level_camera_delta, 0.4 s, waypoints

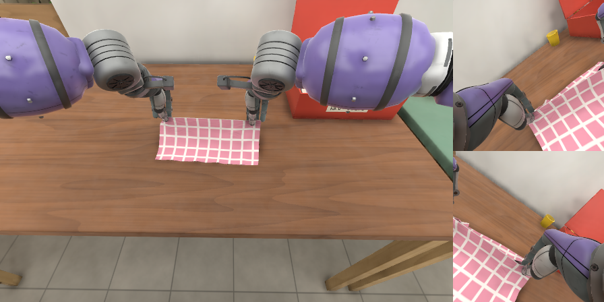R 65 352 421, 0 100 0, 4 0 100, 0, tips 15 38 125, 22 52 126, 4 51 126, -12 47 122. L -157 353 429, 1 100 1, -5 1 -100, 0, tips 15 -42 122, 21 -56 125, 4 -54 124, -13 -52 121. Base. Head 0 49. Camera 427, 0 75 66, 100 0 0

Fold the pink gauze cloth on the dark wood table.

R500472501500500500501t502517494i499489496m500496498r500500500 L499471500500500500501t501493497i499505499m500499501r500500500
